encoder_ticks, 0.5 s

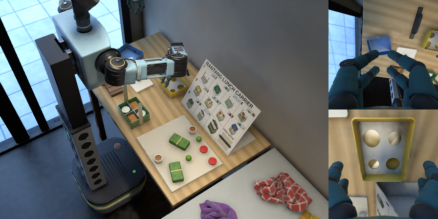R joints 79 16 -113 74 -94 63 -120, 491 -64 895, 0 0 -100, 100 3 0, 112, tips 19 -78 124, 19 78 124, -19 77 124, -19 -78 124. L joints 102 66 -96 105 -84 93 -41, 464 305 1146, 0 0 -100, 17 -99 0, 15, tips 19 15 131, 19 -15 131, -19 -15 131, -19 15 131. Torso joints 831. Base. Camera -304 -1174 2312, 34 53 -78, 84 -54 0
2949,2229,765,2891,980,2761,679,112,19,-78,124,19,78,124,-19,77,124,-19,-78,124,3209,2794,957,3241,1092,3110,1580,15,19,15,131,19,-15,131,-19,-15,131,-19,15,131,831,0,0,2048

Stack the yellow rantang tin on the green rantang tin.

2903,2209,755,2836,965,2723,665,112,19,-78,124,19,78,124,-19,77,124,-19,-78,124,3209,2794,957,3241,1092,3110,1580,15,19,16,131,19,-15,131,-19,-15,132,-19,15,131,831,0,0,2048
